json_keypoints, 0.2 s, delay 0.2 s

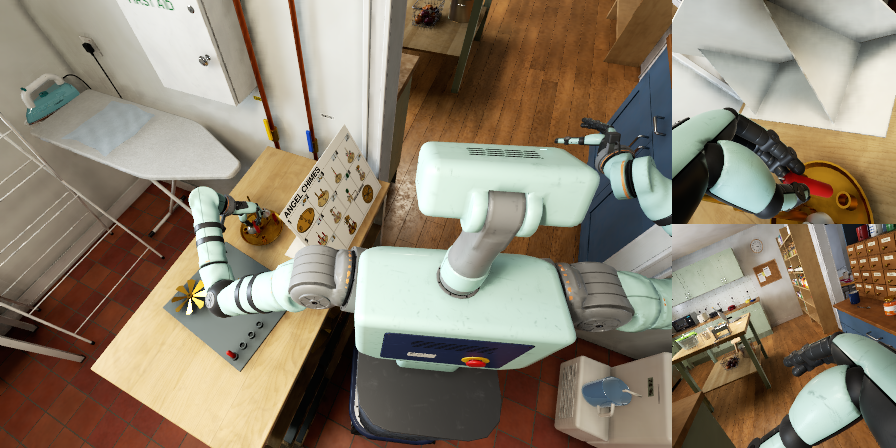R 437 -323 1301, 71 60 -37, 65 -76 3, 81, tips 13 -10 103, 18 89 104, 3 90 105. L 322 527 996, 0 0 -100, -61 79 0, 7, tips 13 -27 104, 20 -45 105, 6 -48 105. Base. Camera -234 143 1871, 54 11 -83, 11 -99 -6
{"right": {"points": [351.3, -394.6, 1345.5, 404.2, -284.9, 1299.6, 469.6, -361.3, 1302.6], "thumb": [12.6, -10.3, 103.3], "index": [17.8, 89.0, 104.3], "middle": [3.4, 89.6, 105.3]}, "left": {"points": [322.5, 526.3, 1115.7, 314.1, 537.4, 995.7, 330.5, 516.2, 995.6], "thumb": [12.6, -27.2, 104.3], "index": [19.9, -45.3, 104.9], "middle": [5.7, -48.0, 105.2]}, "base": [0.0, 0.0, 0.000]}

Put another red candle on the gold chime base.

{"right": {"points": [350.4, -394.7, 1345.6, 403.3, -285.0, 1299.8, 468.7, -361.4, 1302.9]}, "left": {"points": [331.1, 526.6, 1089.7, 325.6, 535.1, 969.7, 337.9, 519.4, 969.7], "thumb": [13.2, -31.3, 103.3], "index": [19.4, -44.2, 104.5], "middle": [5.6, -45.5, 104.3]}, "base": [0.1, 0.0, 0.000]}
